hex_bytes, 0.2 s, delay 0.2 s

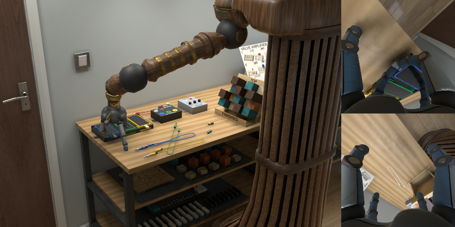R 672 654 2332, 0 100 0, -83 0 -55, 195, tips 0 -110 179, 109 0 179, 0 109 179, -109 0 179. L -292 913 1845, -8 99 11, -83 0 -56, 9, tips 0 13 162, 124 0 173, 5 -15 161, -122 0 173. Base. Camera 938, 0 39 92, 100 1 0

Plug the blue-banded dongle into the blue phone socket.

7F480380380080080000080080080080080080080080080080080080083180B7F2800800800F588008AF8888218007E88267018D47F38007F38018007FD
